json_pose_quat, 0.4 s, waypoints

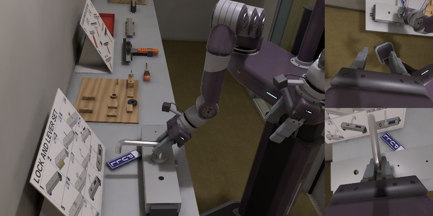R 491 -49 125, 58 -28 -77, -43 -90 0, 19. L 347 254 381, 22 -29 -93, -53 -84 14, 60. Base. Camera 969 685 879, -46 -69 -56, -86 50 8
{"right": {"position": [0.491, -0.049, 0.125], "rotation": [0.076, 0.918, -0.205, 0.331], "gripper": 0.019}, "left": {"position": [0.347, 0.254, 0.381], "rotation": [0.112, 0.948, -0.260, 0.144], "gripper": 0.060}, "base": [0.000, 0.000, 0.000]}

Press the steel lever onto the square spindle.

{"right": {"position": [0.491, -0.050, 0.124], "rotation": [0.069, 0.926, -0.205, 0.310], "gripper": 0.000}, "left": {"position": [0.348, 0.255, 0.380]}}
